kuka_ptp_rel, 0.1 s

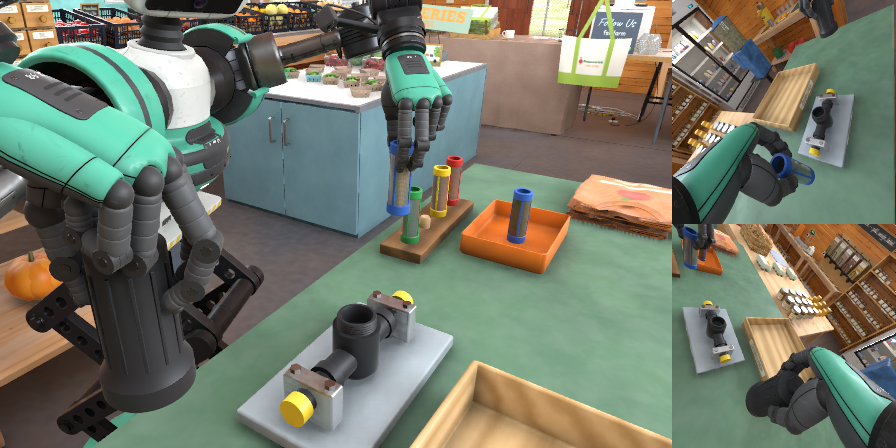R joints 7 71 59 97 87 -112 -19, 350 -541 274, -1 0 -100, 96 29 0, 40, tips 16 19 124, 24 74 125, 6 73 125, -10 43 56, -22 42 51. L joints 116 21 -84 96 98 -65 15, 465 -105 232, -1 0 -100, -46 89 1, 25, tips 16 -26 124, 23 -65 125, 6 -66 125, -11 -43 56, -22 -42 51. Torso joints 204. Base. Camera 534 -776 441, -21 88 -42, 97 23 0

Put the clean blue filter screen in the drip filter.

R: PTP_REL {A1 0.01, A2 -0.02, A3 0.05, A4 0.02, A5 0.00, A6 -0.05, A7 0.00}
R: GRIP(24.6)
L: PTP_REL {A1 0.01, A2 -5.15, A3 0.21, A4 -4.10, A5 -0.65, A6 0.05, A7 0.20}
L: GRIP(9.7)
